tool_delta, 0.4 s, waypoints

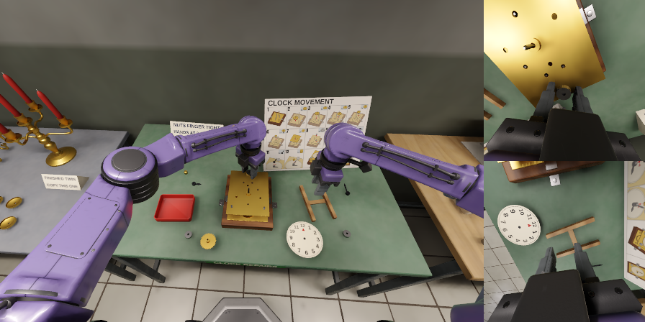R 248 548 351, 0 100 0, 6 0 100, 34. L 28 601 450, 0 100 0, -73 0 68, 34. Base. Head 0 50. Camera 696, 0 77 64, 100 0 0

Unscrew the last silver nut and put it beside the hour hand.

R500500500500500500500 L500500500500500501466 B500500500
